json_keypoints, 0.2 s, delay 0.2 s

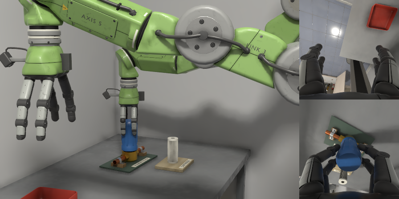R 604 -445 980, 0 -1 -100, 16 -99 0, 40, tips 19 -28 146, 18 28 146, -18 27 146, -18 -28 146. L 619 179 1144, 0 0 -100, 0 -100 0, 126, tips 18 74 147, 18 -74 147, -18 -74 147, -18 74 147. Base. Camera 297 887 1318, 17 -97 -17, -98 -17 0
{"right": {"points": [604.6, -444.6, 1099.7, 599.4, -415.4, 979.6, 609.4, -475.0, 979.9], "thumb": [19.2, -28.3, 146.0], "index": [18.4, 28.2, 146.4], "middle": [-18.4, 27.3, 146.4], "ring": [-18.4, -27.9, 146.1]}, "left": {"points": [619.2, 179.3, 1264.0, 618.9, 106.4, 1143.9, 618.8, 252.5, 1144.0], "thumb": [18.4, 74.0, 146.6], "index": [18.4, -74.1, 146.5], "middle": [-18.4, -74.1, 146.5], "ring": [-18.4, 74.1, 146.5]}, "base": [0.0, 0.0, 0.000]}

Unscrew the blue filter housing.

{"right": {"points": [604.0, -444.8, 1099.5, 600.7, -411.7, 979.4, 608.5, -478.5, 979.6], "thumb": [19.2, -31.7, 146.1], "index": [18.4, 30.9, 146.5], "middle": [-18.4, 30.0, 146.4], "ring": [-18.4, -31.9, 146.2]}, "left": {"points": [618.9, 179.7, 1264.1, 618.7, 106.6, 1144.1, 618.7, 252.7, 1144.1]}, "base": [0.1, 0.0, 0.000]}
